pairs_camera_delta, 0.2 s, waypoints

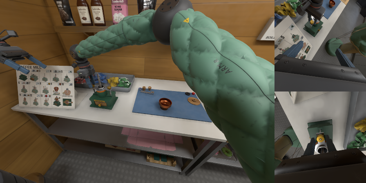R -314 -49 637, 9 82 56, 9 -57 82, 34. L -521 -119 467, 69 57 45, 21 43 -88, 110. Camera 488, 1 -82 -58

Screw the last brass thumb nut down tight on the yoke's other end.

R: position x=-1 y=+0 z=+0 rotation rx=-1.0 ry=-9.0 rz=-6.4 | L: position x=+0 y=+0 z=+1
